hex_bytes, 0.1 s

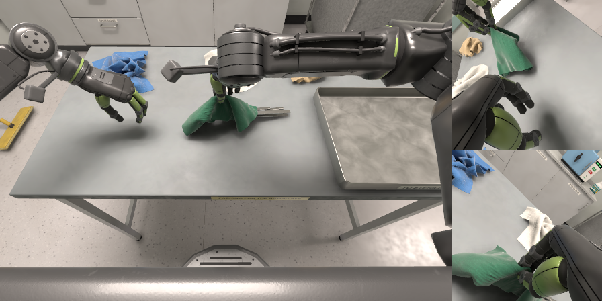R -14 380 391, -2 100 9, -16 -9 98, 0, tips 14 39 123, 21 49 125, 4 50 124, -12 53 120, -27 48 109. L -251 438 374, 1 100 0, -100 1 -9, 33, tips 15 -23 124, 24 -71 125, 6 -71 125, -10 -40 66, -22 -40 59. Base. Head 0 58. Camera 1326, 0 85 53, 100 0 0

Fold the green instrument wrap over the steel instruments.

80C801815800800800FFF80080080080080080080080080080080080080080080080A80C7F8800800800A82800800800800800800800800800800800800800800800800800800800800
